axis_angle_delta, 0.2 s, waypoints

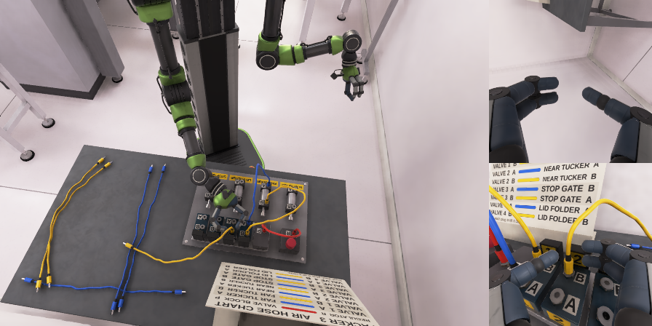R 682 -212 102, 98 -17 -11, -17 -98 8, 30, tips 0 -24 130, 12 23 130, -12 23 130. L 383 479 200, 87 -17 -47, -44 21 -88, 31, tips 0 24 129, 12 -24 130, -12 -24 130. Base. Camera 963 -308 1073, -46 22 -86, 39 92 2

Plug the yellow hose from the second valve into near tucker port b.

right position: -0.4 0.1 0.9; gripper: 2.9; thumb: 0.0 0.0 0.0; index: 0.0 0.0 0.0; middle: 0.0 0.0 0.0
left position: 0.0 0.0 0.0; gripper: 3.1; thumb: 0.0 0.0 0.0; index: 0.0 0.0 0.0; middle: 0.0 0.0 0.0
base: 0.0 0.0 0.0
